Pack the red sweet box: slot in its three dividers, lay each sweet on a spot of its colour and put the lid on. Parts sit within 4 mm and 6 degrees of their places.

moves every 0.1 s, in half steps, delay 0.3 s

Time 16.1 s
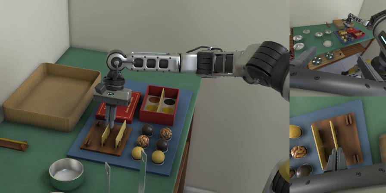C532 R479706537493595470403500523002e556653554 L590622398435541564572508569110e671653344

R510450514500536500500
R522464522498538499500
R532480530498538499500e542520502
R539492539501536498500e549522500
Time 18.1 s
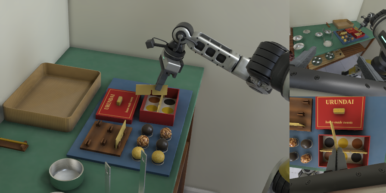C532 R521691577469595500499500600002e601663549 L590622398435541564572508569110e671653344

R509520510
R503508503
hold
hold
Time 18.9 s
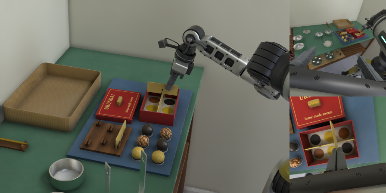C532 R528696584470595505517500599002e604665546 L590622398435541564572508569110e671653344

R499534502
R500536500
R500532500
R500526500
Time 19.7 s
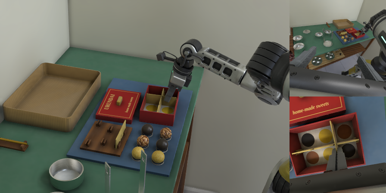C532 R528708584470595505517500599002e605668543 L590622398435541564572508569110e671653344

hold
R501502498498500499516
hold
hold
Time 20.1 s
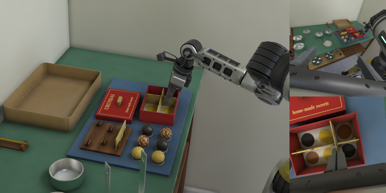C532 R528708584470595505517500599002e604668543 L590622398435541564572508569110e671653344

hold
R500498500
R506480500e503500499
R513458498500496500500
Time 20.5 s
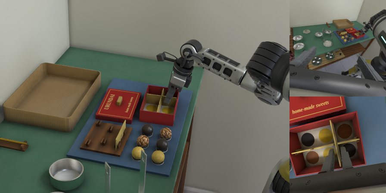C532 R528708584470595505517500599018e604668543 L590622398435541564572508569110e671653344

R511452493500484500500
R506454489500472500500
R496464482500464500500
R486474474500462500512
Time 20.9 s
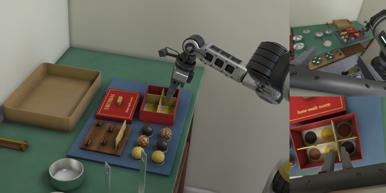C532 R530701583470595503512500599018e606666545 L590622398435541564572508569110e671653344

R474486465500462500500
R465494460500462500500
R462498457500464500500e471500511
R460498456500464500500e467502510
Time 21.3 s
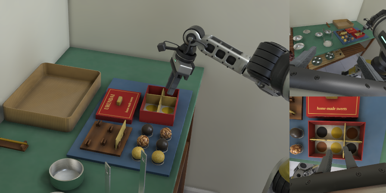C532 R527695577471595495483500599030e605662548 L590622398435541564572508569110e671653344

R458498456499462502500
R460500456499462502500
R462500457500464500500
R462498457498464499500
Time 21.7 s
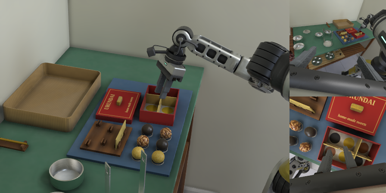C532 R518694568473595487456500590030e598661551 L590622398435541564572508569110e671653344

R462498457500464500500
R462498457500464500500
R462498457500462500500
R462498457500462500500
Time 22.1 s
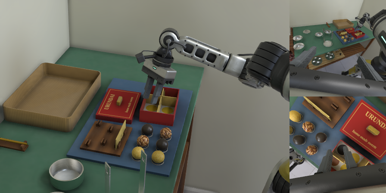C532 R509694558478595480432500574030e589660554 L590622398435541564572508569110e671653344

R461498459499464502500e448496503
R461498459499464502500
R462500457500464500500
R462500457500464500500
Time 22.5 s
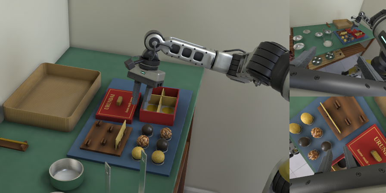C532 R500694549485595474414500551030e579658556 L590622398435541564572508569110e671653344

R469508466500472500500
R479520474500482500500
R491518484500490500500
hold
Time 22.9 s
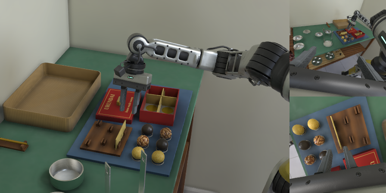C532 R492695540492595471404500527030e568655556 L590622398435541564572508569110e671653344

hold
R500500500
hold
R499508497
R499526491
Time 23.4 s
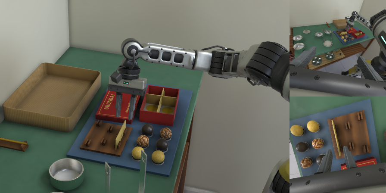C532 R491697538493595471403500523030e566655556 L590622398435541564572508569110e671653344

R498542489497500501500
R498544487
R498536489500500500500
R498518493
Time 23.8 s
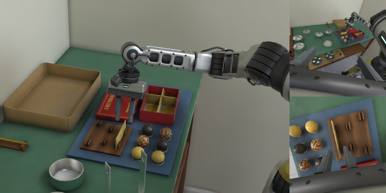C532 R491701536493595471403500523030e566656556 L590622398435541564572508569110e671653344

hold
hold
R500500500500500500470
hold
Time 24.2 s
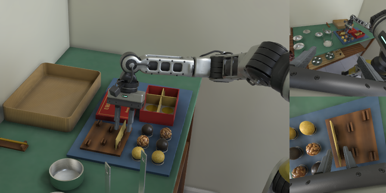C532 R490707534493595470403500523030e566658554 L590622398435541564572508569110e671653344

hold
hold
hold
hold
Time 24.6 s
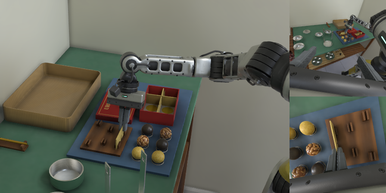C532 R490707534493595470403500523002e566658554 L590622398435541564572508569110e671653344

R500478500500504500500
R500458500500508500500
R499450502500520500500
R499450502500532500500
R504458508500536500500
R510466514500536500500
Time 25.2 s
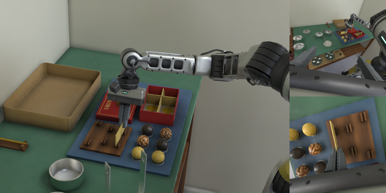C532 R490701535492595471404500528002e567656555 L590622398435541564572508569110e671653344

R517474519500538500500e527512497
R524482523500538500500
R530492530500536500500
R534498535500536500500
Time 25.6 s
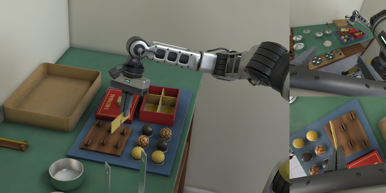C532 R492692537483595474415500553002e572658555 L590622398435541564572508569110e671653344

R536500538498536499500
R536502538501536498500
R536504536501538498500
R538502537500538500500
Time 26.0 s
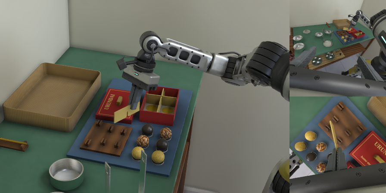C532 R499690544476595480434500575002e582661554 L590622398435541564572508569110e671653344

R537502538500536500500
R537502538500536500500
R538502537500536500500e536514483
R537502538500538500500
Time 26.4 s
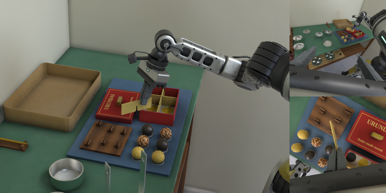C532 R507691552472595487458500591002e591663552 L590622398435541564572508569110e671653344

R537502538500538500500
R537502538501536498500
R538504537501536498500
R535506533500534500500
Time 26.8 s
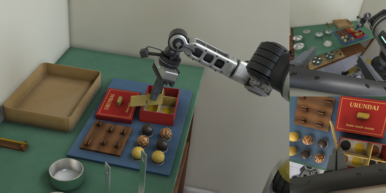C532 R516691561469595495486500599002e599665548 L590622398435541564572508569110e671653344

R527516526500526500500
R517526517500516500500
R508520507
hold
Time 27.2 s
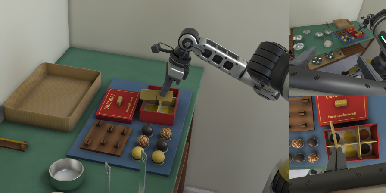C532 R524692568469595504513500599002e605666545 L590622398435541564572508569110e671653344

hold
hold
R500508500
R498518499
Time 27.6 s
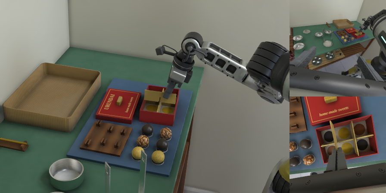C532 R525696570470595505517500598002e606667544 L590622398435541564572508569110e671653344

R498526499
R500532500
R500534500e499514485
R500534500
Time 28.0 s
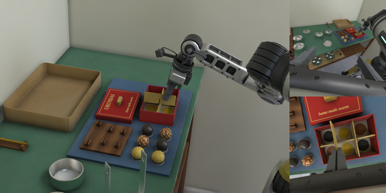C532 R525699570470595505517500599002e606668543 L590622398435541564572508569110e671653344

R500532500
R502526501
R500514500
hold
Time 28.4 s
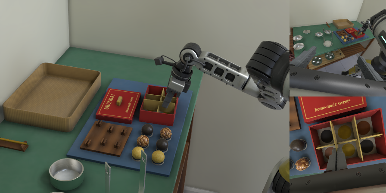C532 R525706570470595505517500599002e607671540 L590622398435541564572508569110e671653344

hold
R500502500500500500516
hold
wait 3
R498500499
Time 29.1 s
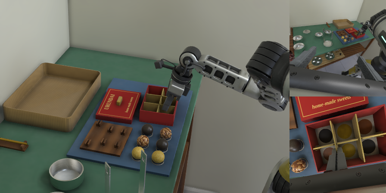C532 R525708570470595505517500599002e607671539 L590622398435541564572508569110e671653344

R498496499
R498482499
R501466503
R512464513501500503500
